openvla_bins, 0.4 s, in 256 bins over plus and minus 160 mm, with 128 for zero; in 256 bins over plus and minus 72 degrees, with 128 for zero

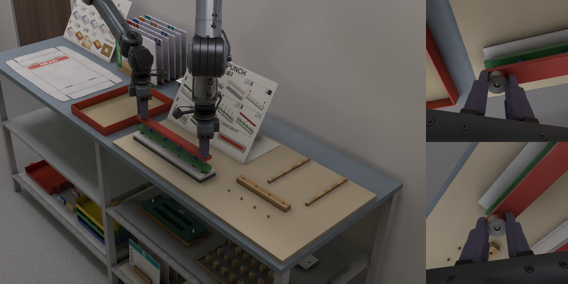R -29 29 1886, -3 85 53, -8 -53 85, 27. L -252 -104 2089, -2 85 53, 33 50 -80, 27. Base. Camera 1145, 2 -85 -53

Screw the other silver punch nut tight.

128 127 128 126 196 171 0 128 128 128 126 196 170 0 128 128 128
